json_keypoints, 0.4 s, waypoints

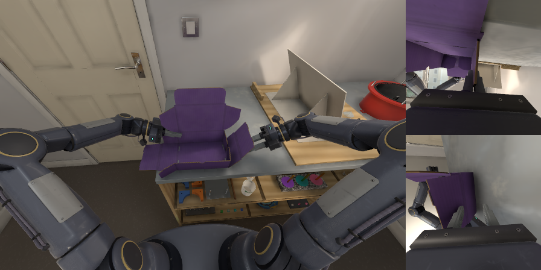R 420 -222 62, 3 85 -53, -2 -53 -85, 45. L 512 65 62, -1 -94 -34, 100 0 -4, 3. Base. Head -4 48. Camera 50 -6 560, 67 -5 -74, -8 -100 0
{"right": {"points": [417.3, -323.8, 126.0, 421.0, -205.1, 89.5, 419.8, -239.5, 34.7]}, "left": {"points": [513.1, 178.3, 102.3, 523.3, 65.3, 61.6, 500.6, 65.2, 62.5]}, "base": [0.0, 0.0, 0.000], "head": [-0.077, 0.836]}

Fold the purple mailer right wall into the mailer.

{"right": {"points": [416.9, -272.3, 148.4, 421.1, -153.8, 111.4, 419.6, -188.6, 56.7]}, "left": {"points": [511.8, 177.1, 97.2, 522.6, 64.4, 56.2, 502.7, 64.0, 56.8]}, "base": [0.1, -0.1, 0.000]}
